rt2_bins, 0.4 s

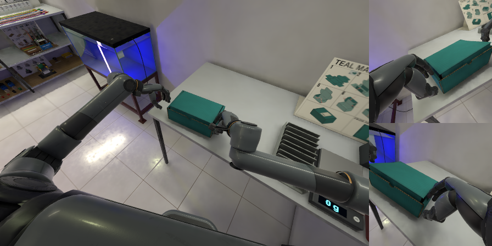R 511 -36 877, 17 31 -94, 98 -11 14, 36, tips 17 22 124, 26 74 124, 6 75 124, -15 76 121. L 586 234 884, -3 -36 -93, -88 45 -14, 35, tips 17 -23 123, 26 -73 124, 6 -75 124, -15 -76 121. Base. Camera 123 18 1378, 59 14 -79, 23 -97 0

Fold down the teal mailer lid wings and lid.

0 128 128 128 128 128 128 148 128 125 128 128 130 128 128 128 128 128 128 128 127 123 124 128 128 128 148 128 132 128 128 127 128 128 128 128 128 128 128 128 128 128
